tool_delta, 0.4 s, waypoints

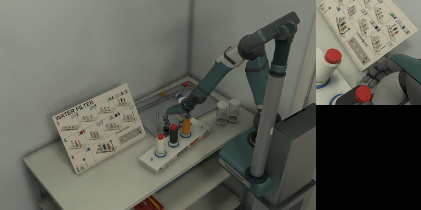R 64 1226 1438, 0 100 -2, -86 1 51, 42, tips 15 19 125, 24 75 125, 6 75 125. Base. Camera 1378, -1 61 79, 100 1 0

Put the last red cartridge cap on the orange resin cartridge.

R500500482500498499498t500500500i500500500m500499500
